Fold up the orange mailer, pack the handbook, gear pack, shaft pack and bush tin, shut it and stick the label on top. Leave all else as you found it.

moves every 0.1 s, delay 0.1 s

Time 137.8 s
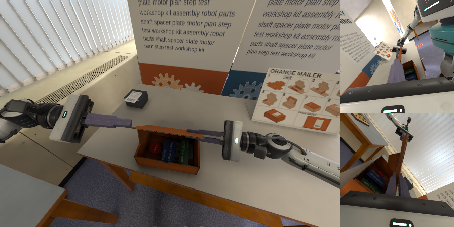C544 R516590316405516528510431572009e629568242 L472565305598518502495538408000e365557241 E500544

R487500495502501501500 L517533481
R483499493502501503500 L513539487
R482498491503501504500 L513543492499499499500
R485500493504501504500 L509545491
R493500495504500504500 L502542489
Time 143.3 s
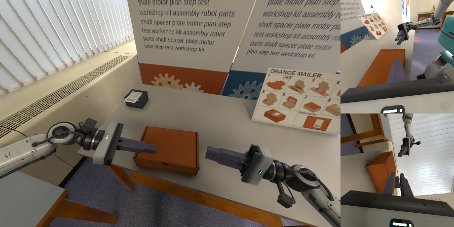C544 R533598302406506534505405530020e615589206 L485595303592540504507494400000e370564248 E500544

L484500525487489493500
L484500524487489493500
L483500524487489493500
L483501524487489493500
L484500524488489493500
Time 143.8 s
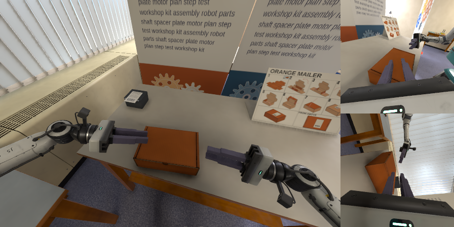C544 R533598302406506534505405530020e615589206 L476595317594529515524467409030e369565246 E500544

L484500524487489493500
L483500524487489493500
L483500524488489493500
L484500524487489493500
L484501524487489494500
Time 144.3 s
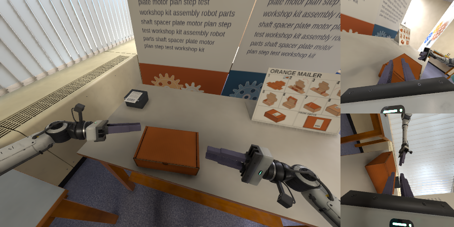C544 R533598302406506534505405530020e615589206 L468595329594522527535444424030e370566245 E500544

L484501524487489494500
L483500524487489493500
L483500524488489493500
L484500524488489493500e500497504
L484500524487489493500
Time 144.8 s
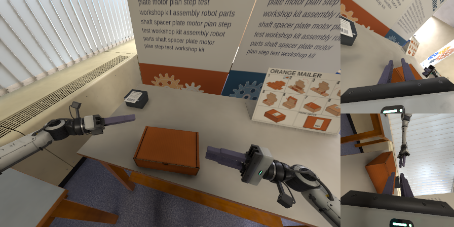C544 R533598302406506534505405530020e615589206 L457595343589518542539421452030e371567246 E500544

L483500524487489494500
L483500523487489494500
L483500524487489493500
L483500524487489493500
L484500524487489493500
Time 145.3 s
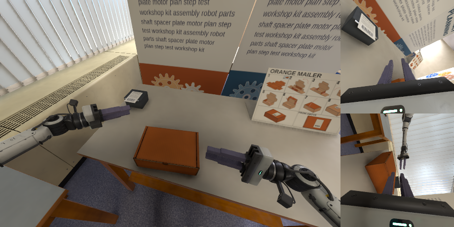C544 R533598302406506534505405530020e615589206 L448595357581519555534408482030e371565250 E500544

L484500524488489494500
L483501524488489494500
L483500524487489493500
L483500524487489493500
L483500524487489494500
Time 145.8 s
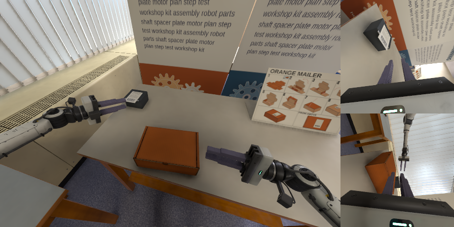C544 R533598302406506534505405530020e615589206 L439595370572524566522403512030e372563255 E500544

L484500523487489494500
L485500522488490494500
L490500513493494496500
L496500504
hold
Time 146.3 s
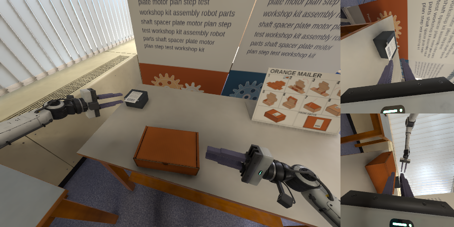C544 R533598302406506534505405530020e615589206 L432595380564531571509406533030e373558261 E500544

L500500500500499500500
hold
hold
L500513500
L500526501
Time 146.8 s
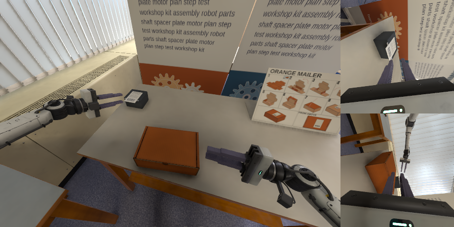C544 R533598302406506534505405530020e615589206 L431596381563530571509406532030e373558261 E500544

L501530503
L502526507500499500500
L507517514
L511508520
L511503519
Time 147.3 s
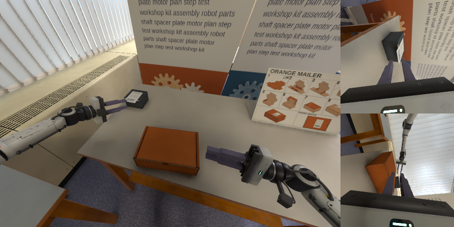C544 R533598302406507534505405530020e615589206 L434609385563530572508406533030e379566265 E500544

L508500513
L503499507
L500500502
hold
L500500500500500500470
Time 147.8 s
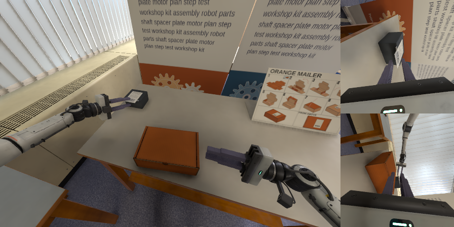C544 R533598302406506534505405530020e615589206 L437609390563531572508406533030e383567270 E500544

hold
hold
hold
hold
hold
L500501500
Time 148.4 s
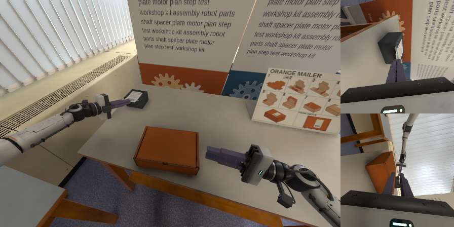C544 R533598302406506534505405530020e615589206 L437607391563530572508405532000e383567271 E500544

L500501499
L500492499
L500479499
L500467499
L499463499
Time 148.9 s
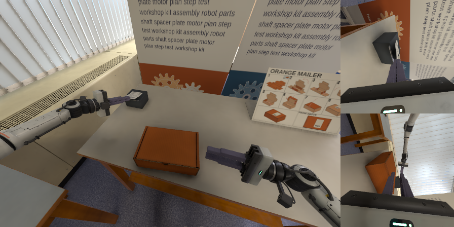C544 R533598302406506534505405530020e615589206 L437601390563530572508406533000e381564270 E500544

L500467500
L500480500
hold
hold
hold
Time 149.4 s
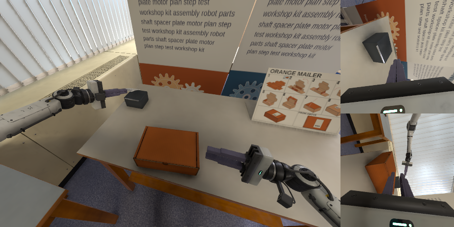C544 R533598302406506534505405530020e615589206 L436590390563531572509406533000e378556269 E500544

R518495489e494500483 L500483500
R532491479e493494471 L500466500
R523494483 L500459499
R507498494 L500464500
L500479501
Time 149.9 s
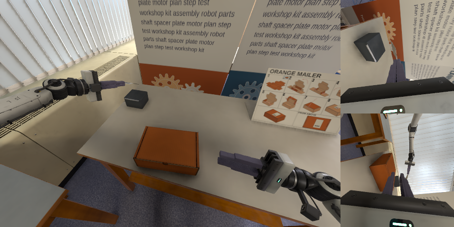C544 R542596296406507535504405531020e613587198 L436576390563531572508406533000e376549269 E500544

L500493500
hold
hold
B499500501
B495500508
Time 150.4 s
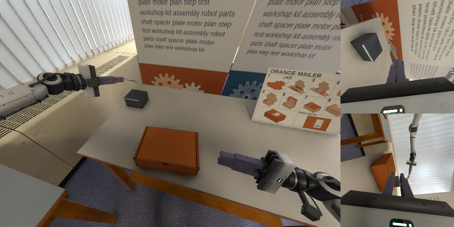C544 R542596295406506534505405530020e613587198 L436572390563531572508406533000e376546269 E500544

B487500520
L498499499 B478499535
R499499499 B470499548
B464498558
L499500499 B459498565
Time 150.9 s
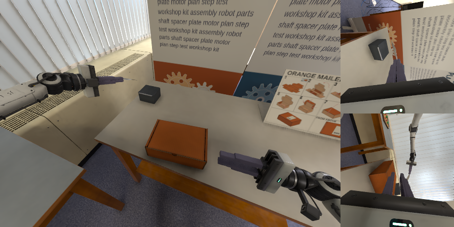C544 R541596296406506534505405531020e613587197 L436572390563531572508406533000e377546274 E500544

B456497569
B456497570
B457497569
L501500500 B460498564
B465498556
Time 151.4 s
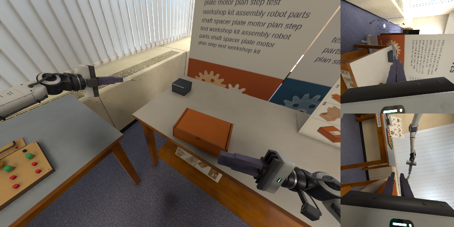C544 R541596296406506534505405530020e613587198 L436572390563531572508406533000e377546274 E500544

B472498545
L502501502 B480499532
B489500518
R501500501 L501501502
L502501502
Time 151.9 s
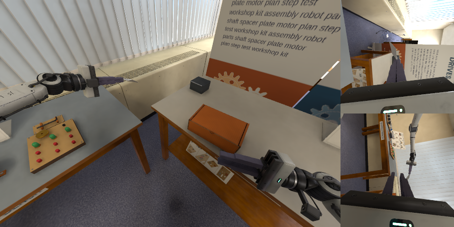C544 R542596296406506534505405530020e613587198 L436572390563530572508406533000e376546270 E500544

hold
hold
hold
hold
hold
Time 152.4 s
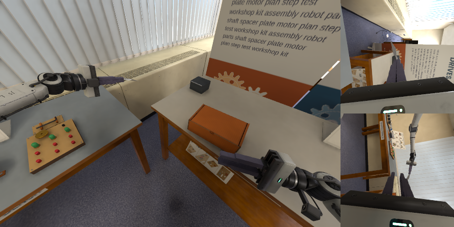C544 R542596296406506534505405530020e613587198 L437572390563531572508406533000e376546269 E500544

L521503492500502500500
L543505483499504500500
L551506480499505501500
L550506481499505501500
L549506481499505500500
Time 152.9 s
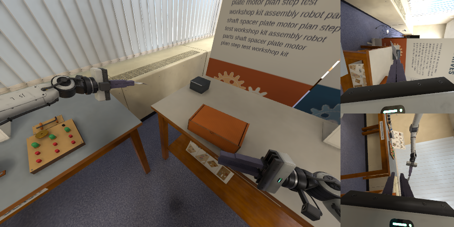C544 R542596296406506534505405530020e613587198 L454574383566532568511406533000e376544270 E500544

L549506480499505500500
L550506480499505500500
L549506481499505501500
L549506481499505501500
L549506480499505500500
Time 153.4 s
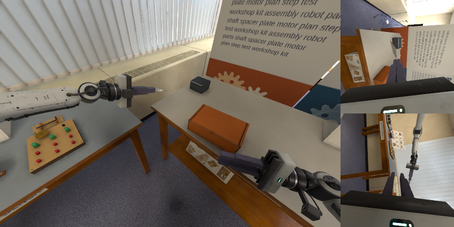C544 R542596296406506534505405530020e613587198 L482578373572533561515407533000e382536278 E500544

L549507480499505500500
L549507481499505501500
L549506481499505501500
L549506481500505501500
L549506481500505501500
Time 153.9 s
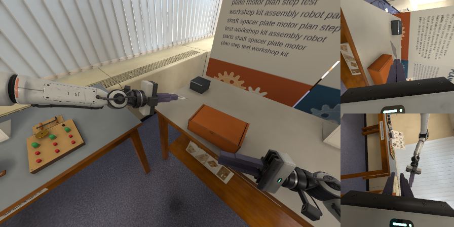C544 R542596296406506534505405530020e613587198 L509581362577535553519408533000e399523290 E500544

L549506480499505500500
L549506480499505500500
L549506481499505501500e543492511
L549506481499505501500e545493509
L549506480499505500500e543498507
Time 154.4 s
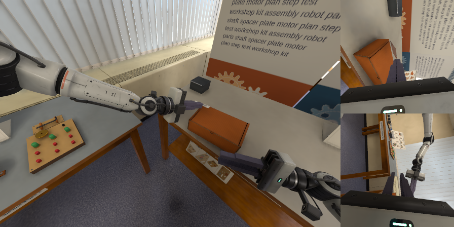C544 R542596296406507534504405530020e613587198 L535584352581536545522408533000e421519298 E500544

L548506481499504500500e543502505
L545508482500504500500e539505503
L527516489500503500500
L508523496
L497522498
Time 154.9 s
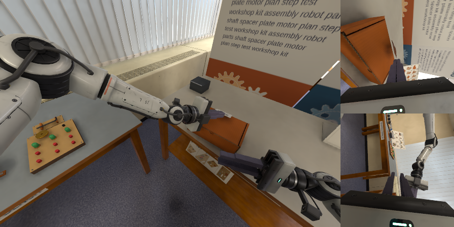C544 R542596296406506534505405530020e613587198 L558592343585537538526409532000e442521301 E500544

L496518496
L496515495
L495515495
L495515495
L496513496500500500516
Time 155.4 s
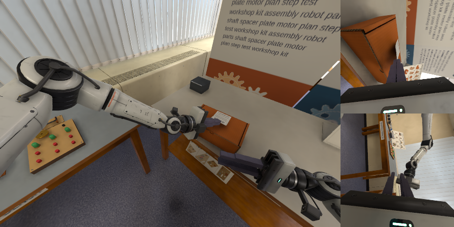C544 R542596296406506534505405530020e613587198 L556601341585537538525409532000e441530303 E500544

L498505497e503500500
L499497499e502491499
L500495499e500493499
Le500499500
hold
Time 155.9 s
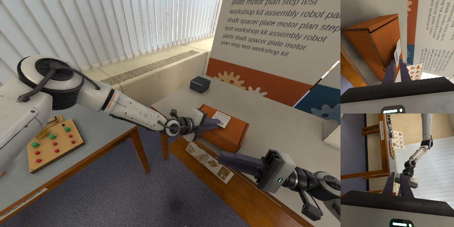C544 R542595296406507534505405530020e613586198 L555602339585537538525409532016e441529303 E500544

hold
hold
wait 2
L500500500499500501500
L500501500495500504500
L500501500490500508500
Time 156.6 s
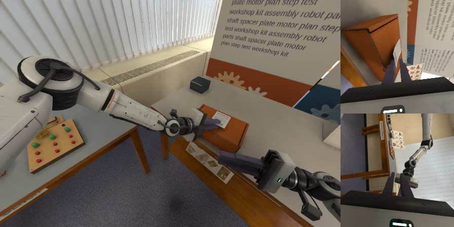C544 R542596296406506534505405530020e613587198 L555602339584538538526409532016e441529302 E500544

L500501500488500510500
L500501499488500510500
L499501499487500510500
L499501499487500510500
L499501499488500510500
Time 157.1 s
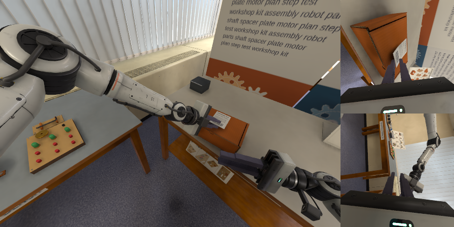C544 R542596296406506534505405530020e613587198 L555603339576559527540424551016e448518300 E500544

L499501499489500510500
L497500496493500506500
L493500491
L491500490
L493498492
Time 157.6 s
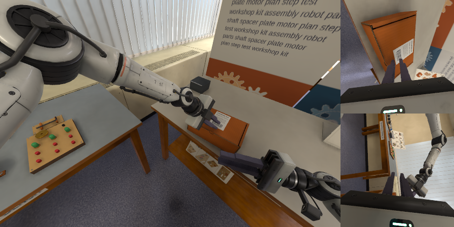C544 R542596296406506534505405530020e613587198 L553603337568572517549439562016e453512297 E500544

L501491500502500501500
L507484506503500501500
L506488505502500501500e504495497
L502496502e497503502
Le494506504
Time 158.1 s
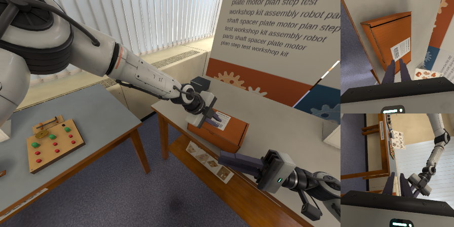C544 R542596296406506534505405530020e613587198 L554598337567572519550437560016e454507295 E500544

Le492508505
Le492509505
Le492510505
Le490511505
Le490514506
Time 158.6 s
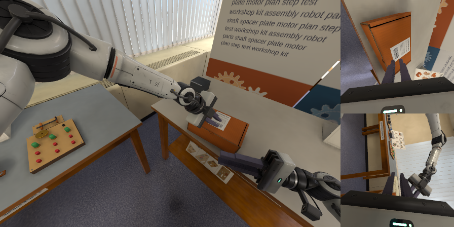C544 R542596296406506534505405530020e613587198 L554598337567572519550437560016e450511298 E500544

Le489515506
Le488520507
Le487523507
Le487526506
L501500500e488528505
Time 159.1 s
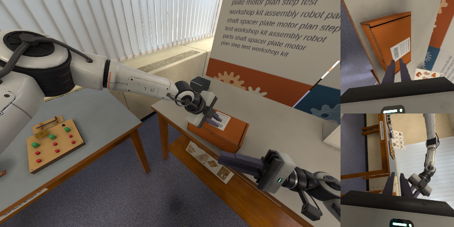C544 R542596296406507534505405530020e613587198 L554598337567572519550438560016e443521301 E500544

L501500500500500500484e489532504
L507502508501500500500e502531503
L516505519502500501500e519524501
L523507522503500501500
L524507523503500501500
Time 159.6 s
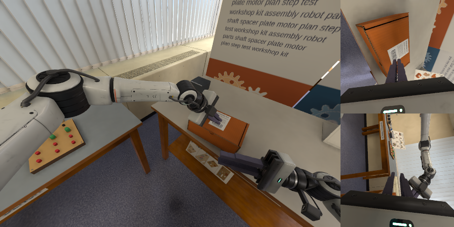C544 R542596296406507534504405531020e613587198 L557599341566572520551437559000e443537303 E500544

L516509517
L507511507
L501512501
L500511500
L504501501501500500500
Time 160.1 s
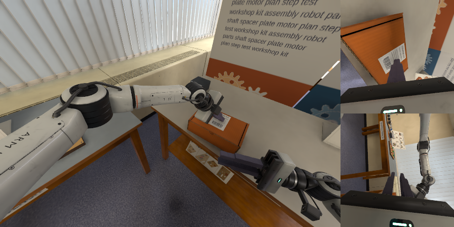C544 R542596296406507534505405530020e613587198 L564605348565573522551436558000e453543301 E500544

L508490503
L516491506
L521501509
L517509506
L507509503
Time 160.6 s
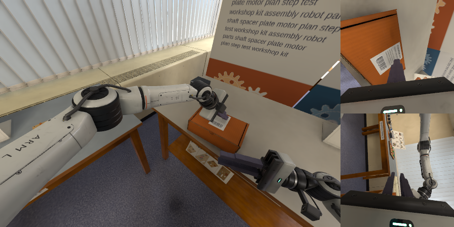C544 R542596296406506534505405530020e613587198 L570604350565573522552436557000e461545299 E500544

L498500503
L492490506
L487491511
L483501514
L486509511
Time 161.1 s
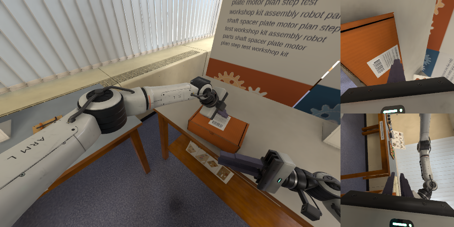C544 R542596296406506534505405530020e613587198 L569603353565572523552436557000e461545299 E500544

L494510504
L495500496
L490490489
L483491479
L476501470
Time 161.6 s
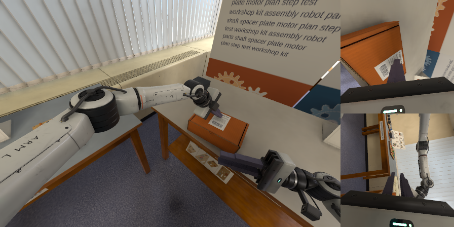C544 R542596296406506534505405530020e613587198 L564605355565572523551436557000e455545301 E500544

L481509475
L492510488
L502501495
L507490494
L514491489
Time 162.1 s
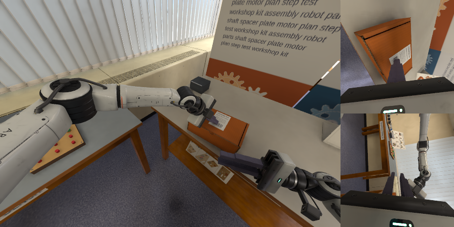C544 R542596296406506534505405530020e613587198 L556606344565572523551436557000e444540303 E500544

L518501486
L514509490
L505510496
L500506499
L500504500
